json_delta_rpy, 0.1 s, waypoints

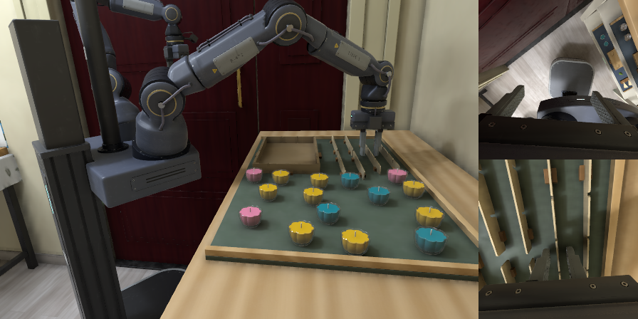R 551 -500 878, 0 0 -100, 64 -77 0, 26. L 308 162 1097, 0 0 -100, 0 -100 0, 110. Base. Camera -286 -938 1166, 59 74 -32, 77 -63 -5

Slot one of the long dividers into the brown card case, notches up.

{"right": {"position": {"x": -0.4, "y": 0.6, "z": -0.9}, "rotation": {"roll": 0.3, "pitch": -0.4, "yaw": 0.0}, "grip": 0.00}, "left": {"position": {"x": -0.2, "y": 0.0, "z": 0.0}, "rotation": {"roll": 0.0, "pitch": -0.1, "yaw": 0.0}}, "base": {"forward": 0.0, "left": 0.1, "turn_left": 0.0}}
